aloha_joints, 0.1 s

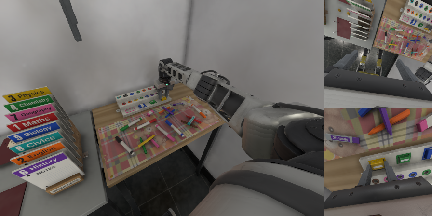R joints 71 34 -58 34 -117 80 2, 610 -416 32, 14 -2 -99, 9 100 0, 35. L joints 131 1 -96 55 -53 109 -122, 433 -11 420, 0 0 -100, 0 -100 0, 110. Torso joints 338. Base. Head -36 40. Camera 109 -50 459, 62 -45 -64, -58 -81 0
[2.287, 0.020, -1.679, 0.959, -0.916, 1.897, -2.131, 1.00, 1.234, 0.596, -1.009, 0.601, -2.035, 1.399, 0.027, 0.32, 0.338, 0.000, 0.000, 0.000, -0.621, 0.698]

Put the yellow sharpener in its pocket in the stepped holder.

[2.287, 0.020, -1.679, 0.959, -0.916, 1.897, -2.131, 1.00, 1.230, 0.602, -1.004, 0.608, -2.029, 1.396, 0.027, 0.42, 0.338, 0.000, 0.000, 0.000, -0.622, 0.696]
